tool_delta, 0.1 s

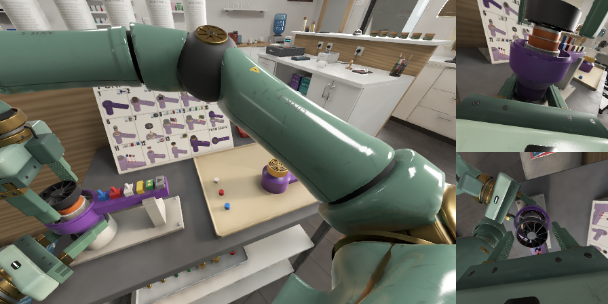R -304 245 182, 1 100 -1, -35 1 94, 78. L -302 343 187, 41 8 91, 91 0 -42, 53. Base. Head -42 39. Camera 409, 0 62 78, 100 0 0

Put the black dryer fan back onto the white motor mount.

R499500500 L498500500500499500491 B500500500 E501500
